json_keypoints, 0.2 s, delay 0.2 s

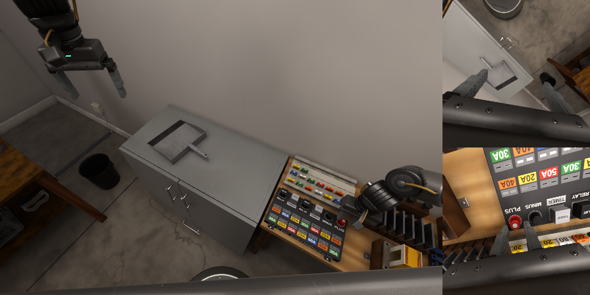R 336 -486 68, 0 0 -100, 54 84 0, 31. L 552 287 508, 0 0 -100, 0 100 0, 110. Base. Camera 126 -5 807, 62 -3 -79, -5 -100 0
{"right": {"points": [335.7, -486.2, 188.1, 322.2, -507.3, 68.1, 349.6, -464.8, 68.2]}, "left": {"points": [552.4, 287.2, 627.5, 552.2, 352.2, 507.6, 552.2, 222.2, 507.5]}, "base": [0.0, 0.0, 0.000]}

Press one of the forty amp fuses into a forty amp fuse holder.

{"right": {"points": [358.7, -473.9, 201.5, 352.1, -491.2, 81.5, 364.6, -456.3, 81.5]}, "left": {"points": [552.1, 288.0, 627.5, 552.0, 353.0, 507.5, 552.1, 223.0, 507.5]}, "base": [0.1, 0.0, 0.000]}
